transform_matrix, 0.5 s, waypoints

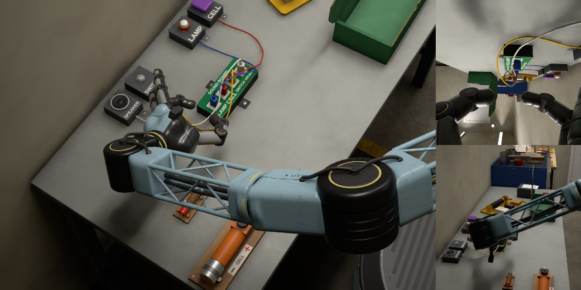R 732 164 116, -15 -86 -49, 98 -18 1, 41, tips 0 -33 158, 30 123 159, 0 31 160, -30 125 157. Camera 338 885 1456, 22 -43 -88, -91 -41 -3
matrix: 0.101 0.983 -0.150 0.732 0.482 -0.180 -0.858 0.164 -0.871 0.014 -0.492 0.116; gripper: 0.041; thumb: 0.000 -0.033 0.158; index: 0.030 0.123 0.159; middle: 0.000 0.031 0.160; ring: -0.030 0.125 0.157

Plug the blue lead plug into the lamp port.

matrix: 0.100 0.983 -0.155 0.650 0.478 -0.184 -0.859 0.173 -0.872 0.012 -0.489 0.182; gripper: 0.040; index: 0.030 0.126 0.156; middle: 0.000 0.031 0.161
